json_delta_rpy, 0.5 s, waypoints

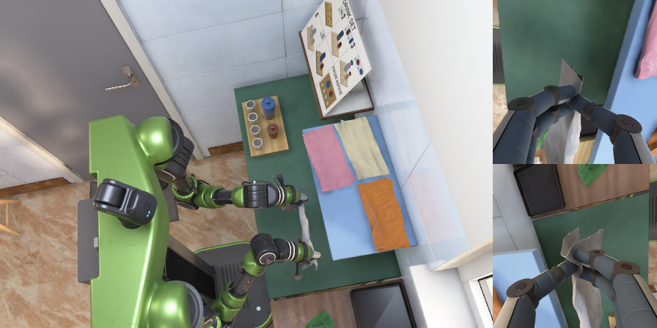R 430 -78 372, 30 -4 -95, -94 13 -31, 0, tips 0 -4 141, 12 6 144, -12 7 144. L 431 117 372, 30 1 -95, 95 5 30, 0, tips 0 3 141, 12 -8 144, -12 -7 144. Base. Camera 366 -329 1825, -6 40 -91, 98 -16 -13

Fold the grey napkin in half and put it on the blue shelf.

{"right": {"position": {"x": 20.2, "y": 4.0, "z": 83.3}, "rotation": {"roll": 1.1, "pitch": 8.2, "yaw": 0.8}, "thumb": {"thumb_x": 0.0, "thumb_y": 15.8, "thumb_z": -9.0}, "index": {"index_x": 0.0, "index_y": -13.8, "index_z": -6.7}, "middle": {"middle_x": 0.0, "middle_y": -14.8, "middle_z": -7.0}}, "left": {"position": {"x": 19.2, "y": 4.4, "z": 83.2}, "rotation": {"roll": -0.4, "pitch": 7.8, "yaw": 1.0}, "thumb": {"thumb_x": 0.0, "thumb_y": -14.7, "thumb_z": -8.3}, "index": {"index_x": 0.0, "index_y": 14.0, "index_z": -6.3}, "middle": {"middle_x": 0.0, "middle_y": 14.8, "middle_z": -7.1}}, "base": {"forward": 0.0, "left": -0.1, "turn_left": 0.0}}
